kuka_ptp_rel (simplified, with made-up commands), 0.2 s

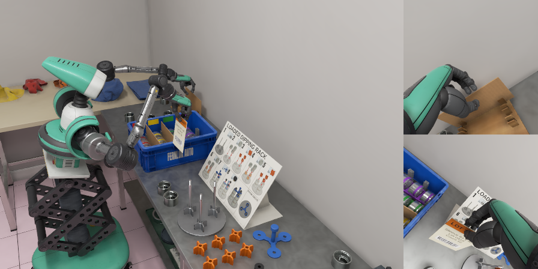R joints 131 77 -66 103 90 -103 24, 464 -379 324, 0 -2 -100, 100 1 0, 0, tips 15 40 124, 24 51 125, 6 52 125, -10 43 56, -22 42 51. L joints 129 39 -113 72 75 -42 44, 773 223 170, 32 -1 -95, -95 4 -32, 18, tips 15 -30 124, 24 -63 125, 6 -64 125, -10 -40 66, -22 -39 60. Torso joints 142. Base. Camera -106 -1726 1059, 39 78 -49, 90 -44 1

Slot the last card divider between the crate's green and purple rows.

R: PTP_REL {A1 -0.02, A2 0.05, A3 0.01, A4 0.02, A5 0.01, A6 0.02, A7 -0.02}
L: PTP_REL {A1 -4.92, A2 -2.51, A3 3.01, A4 -11.96, A5 6.88, A6 3.03, A7 -12.33}
L: GRIP(18.2)
